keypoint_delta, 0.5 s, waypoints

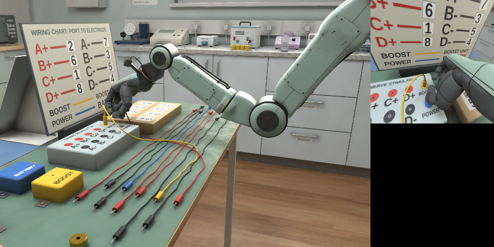R -230 295 977, -37 89 -26, -59 -1 81, 7, tips 22 37 129, 24 75 131, 8 52 89, -13 49 79. Base. Camera 1084, 0 30 95, 100 -1 0

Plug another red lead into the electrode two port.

R593383576561525581560520568t500501500i500499500m500500500r500500500 B500500500
